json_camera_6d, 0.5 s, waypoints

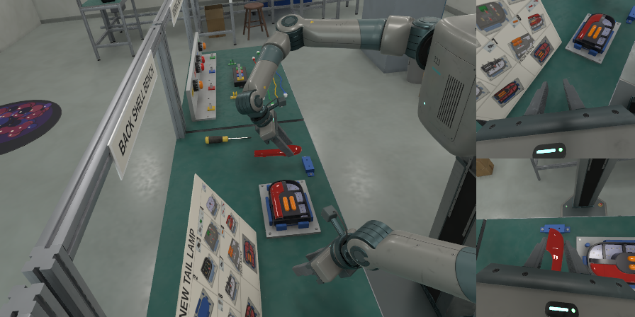R 185 -39 1256, 58 54 61, -1 76 -65, 45. L 165 261 848, -31 40 86, 75 -45 48, 40. Base. Camera 1705, -10 -79 -60
{"right": {"position": [0.185, -0.039, 1.256], "rotation": [0.816, -0.369, -0.444, -0.013, 0.757, -0.653], "gripper": 0.045}, "left": {"position": [0.165, 0.261, 0.848], "rotation": [-0.583, -0.796, 0.165, 0.753, -0.452, 0.479], "gripper": 0.040}, "base": [0.000, 0.000, 0.000]}

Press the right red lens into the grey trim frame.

{"right": {"position": [0.189, -0.004, 1.213], "rotation": [0.715, -0.699, 0.013, 0.593, 0.596, -0.541], "gripper": 0.042}, "left": {"position": [0.165, 0.261, 0.848], "rotation": [-0.582, -0.796, 0.165, 0.753, -0.451, 0.479], "gripper": 0.040}, "base": [0.000, 0.000, 0.000]}
